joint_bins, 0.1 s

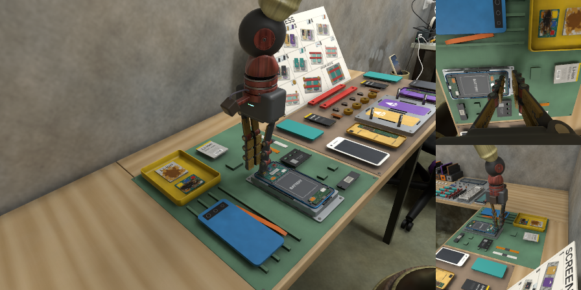R joints -16 36 36 80 -4 26 136, 616 157 50, 4 -2 -100, 89 -46 5, 17. Torso joints 340. Camera 479 691 437, 34 -78 -52, -93 -35 -9

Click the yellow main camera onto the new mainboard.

130 130 126 126 128 131 108 111 128
